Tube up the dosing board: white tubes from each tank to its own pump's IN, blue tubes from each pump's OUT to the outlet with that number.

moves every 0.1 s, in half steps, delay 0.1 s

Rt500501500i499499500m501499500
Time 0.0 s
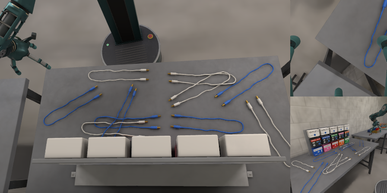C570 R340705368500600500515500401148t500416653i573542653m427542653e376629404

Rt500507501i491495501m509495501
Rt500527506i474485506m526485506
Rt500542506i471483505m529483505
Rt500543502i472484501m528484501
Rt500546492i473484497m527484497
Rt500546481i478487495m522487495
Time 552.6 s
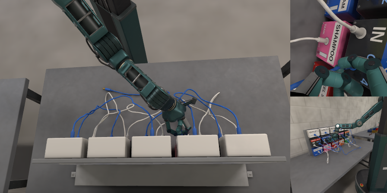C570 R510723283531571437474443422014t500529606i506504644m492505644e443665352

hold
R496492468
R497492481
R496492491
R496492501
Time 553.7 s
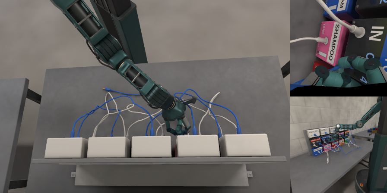C570 R510722284531570436472442423015t500529606i507504645m491505645e441668355

R497496505
hold
hold
R497496505
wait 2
Ri514508508m488507507
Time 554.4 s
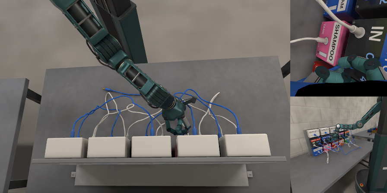C570 R510722284531570436472442423015t500529606i507504645m491505646e441669356

hold
Ri513508506
Rm495503502
hold
hold
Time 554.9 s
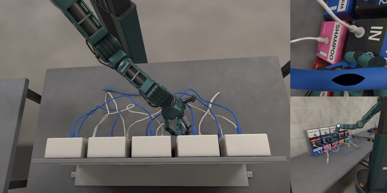C570 R510721285531570436472442423034t500529606i520512652m480512652e441669356

hold
hold
hold
hold
R496490507
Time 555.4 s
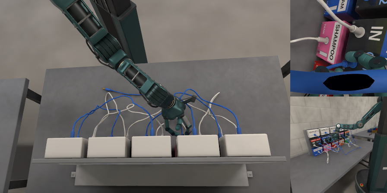C570 R510722285531570436472442423034t500529606i520512652m480512652e441669356

R492480516
R484470529
R480462538500502500500
R474458551502508501500
R472456559504512501500
